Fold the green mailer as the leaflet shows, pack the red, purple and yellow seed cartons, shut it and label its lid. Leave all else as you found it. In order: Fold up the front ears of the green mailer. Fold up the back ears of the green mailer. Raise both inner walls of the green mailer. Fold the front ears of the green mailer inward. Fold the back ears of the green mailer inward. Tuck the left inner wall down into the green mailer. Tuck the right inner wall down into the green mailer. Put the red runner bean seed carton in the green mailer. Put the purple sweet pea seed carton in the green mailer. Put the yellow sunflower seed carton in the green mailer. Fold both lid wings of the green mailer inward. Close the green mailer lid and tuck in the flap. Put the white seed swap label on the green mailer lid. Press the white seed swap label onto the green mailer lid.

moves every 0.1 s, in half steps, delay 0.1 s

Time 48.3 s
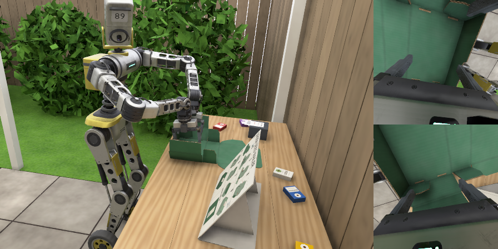C523 R511665571516599497597483481109e453601520 L509664602493599487402496517110e506583677

L453532508
L481560502
L505572498e496536482
L517570497
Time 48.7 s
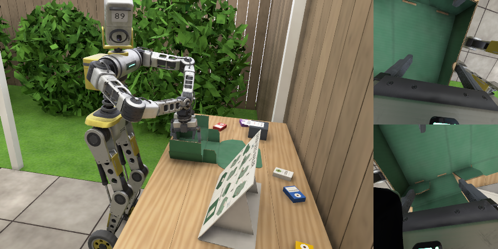C523 R511665571516599497597483481109e453601520 L504674603493599487402495517110e505588675

L517558497
L513544497
L508534497
L505528498
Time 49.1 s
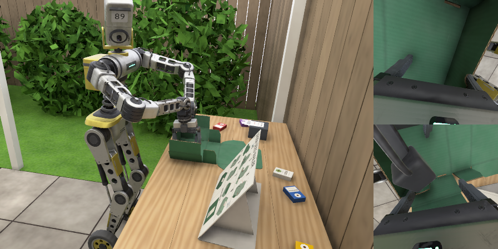C523 R511665571517599497597483481109e453601520 L506684603493599487402495518110e504595673

L503522499
R496516500 L503528499
R497498501
R500480500500500500500 L502526501502502505495
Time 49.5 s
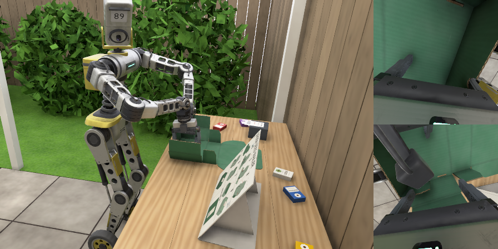C523 R510664571517599497597483482110e453601520 L507685603497599486401499517109e504595673

R514486494500498504500
R530502486502496510500
R561504477503498515500
R591494472503500517500
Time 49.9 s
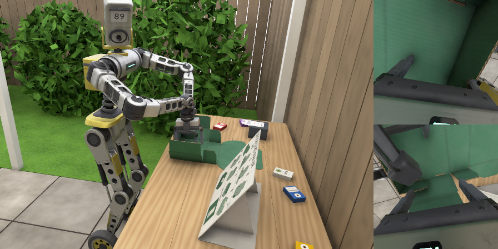C523 R517663568510599498598490483110e457600523 L507685603498599486401500517104e504595672

R594498478502500514500
R585506483502500510500
R574518486503500508500
R546544494
